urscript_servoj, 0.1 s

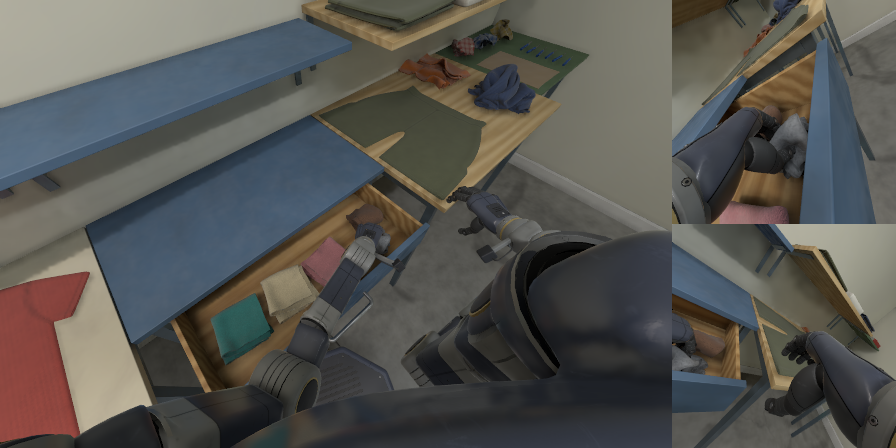R joints 65 3 5 107 59 -82 -63, 372 -454 892, 47 -1 -89, 89 0 47, 72, tips 15 3 124, 21 90 125, 4 91 125, -12 91 121, -28 93 108. L joints -69 36 33 41 -34 -24 18, 450 -267 707, 18 -15 -97, -76 61 -23, 5, tips 22 -45 122, 20 -68 126, 4 -62 125, -13 -59 122, -28 -60 109. Torso joints 582. Base. Head -18 56. Camera 99 -24 1431, 53 -17 -83, -31 -95 0
servoj([1.1293, 0.0604, 0.0948, 1.8638, 1.0253, -1.4231, -1.1027]) # right
rq_move(63) # right
set_thumb([0.015, 0.003, 0.124]) # right
set_index([0.021, 0.090, 0.125]) # right
set_middle([0.004, 0.091, 0.125]) # right
set_ring([-0.012, 0.091, 0.121]) # right
set_little([-0.028, 0.093, 0.108]) # right
servoj([-1.1981, 0.6309, 0.5811, 0.7181, -0.5916, -0.4182, 0.3099]) # left
rq_move(242) # left
set_thumb([0.022, -0.045, 0.122]) # left
set_index([0.020, -0.068, 0.126]) # left
set_middle([0.004, -0.062, 0.125]) # left
set_ring([-0.013, -0.059, 0.122]) # left
set_little([-0.028, -0.060, 0.109]) # left
set_torso([0.582])
set_base([0.000, 0.000, 0.0000])
set_head([-0.3145, 0.9761])

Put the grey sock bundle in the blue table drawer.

set_ring([-0.013, 0.091, 0.121]) # right
set_little([-0.029, 0.092, 0.109]) # right
servoj([-1.1958, 0.6297, 0.5805, 0.7195, -0.5855, -0.4221, 0.3041]) # left
rq_move(255) # left
set_thumb([0.016, -0.039, 0.122]) # left
set_index([0.020, -0.068, 0.125]) # left
set_middle([0.004, -0.071, 0.125]) # left
set_ring([-0.013, -0.070, 0.123]) # left
set_little([-0.030, -0.076, 0.112]) # left
set_base([0.000, 0.000, -0.0004])
set_head([-0.3119, 0.9751])
